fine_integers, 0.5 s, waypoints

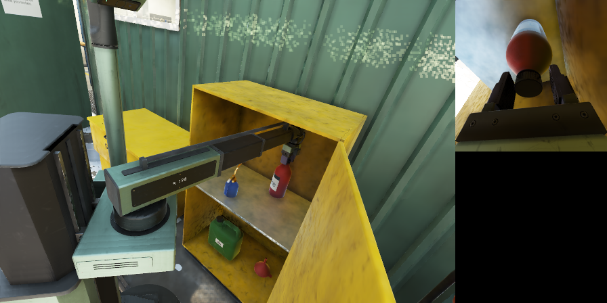R 750 444 242, 0 0 -100, 87 49 0, 55. Base. Camera 148 -483 809, 23 85 -48, 97 -18 14
74963,44445,24198,15850,27072,26,5483,0,0,0

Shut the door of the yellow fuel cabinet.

74947,44019,24455,15852,27074,138,8041,-4,1,-3
